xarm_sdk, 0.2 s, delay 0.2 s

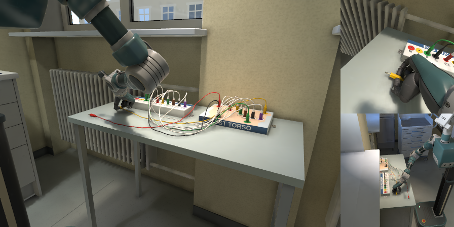R 478 47 9, 1 41 -91, 100 -1 1, 1, tips 18 35 105, 18 57 107, 7 45 63, -10 42 56, -22 42 51. Base. Camera -282 -678 338, 82 47 -32, 50 -87 1
arm.set_servo_cartesian([478.1, 46.6, 9.2, 179.5, -24.3, 89.6])
arm.set_gripper_position(8)
arm.move_thumb(17.9, 35.2, 105.0)
arm.move_index(18.5, 57.4, 106.9)
arm.move_middle(6.5, 44.7, 62.9)
arm.move_ring(-9.9, 42.2, 56.0)
arm.move_little(-22.0, 41.9, 50.9)
base.move(0.0, 0.0, 0.0)

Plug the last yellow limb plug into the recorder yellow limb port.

arm.set_servo_cartesian([495.0, 33.5, 52.4, 177.3, -4.3, 97.4])
arm.set_gripper_position(0)
arm.move_thumb(18.4, 40.1, 103.1)
arm.move_index(19.4, 51.5, 104.3)
arm.move_middle(6.5, 45.4, 61.2)
arm.move_ring(-10.8, 42.7, 55.4)
arm.move_little(-21.8, 42.2, 50.4)
